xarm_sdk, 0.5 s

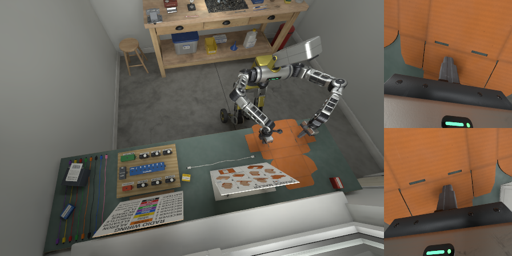R 576 -174 877, 25 20 -95, 96 3 26, 0. L 569 118 877, 26 -18 -95, -96 -3 -26, 0. Base. Camera 840 -761 1941, -39 5 -92, 14 99 0
right.set_servo_cartesian([576.0, -173.8, 877.4, 164.4, -10.8, 94.8])
right.set_gripper_position(0)
left.set_servo_cartesian([568.5, 117.6, 877.0, -164.5, -10.5, -91.1])
left.set_gripper_position(0)
base.move(0.0, 0.0, 0.0)

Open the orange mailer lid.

right.set_servo_cartesian([513.7, -141.2, 872.9, 164.8, -10.8, 94.8])
left.set_servo_cartesian([505.5, 149.9, 871.3, -164.9, -10.4, -91.1])
left.set_gripper_position(1)
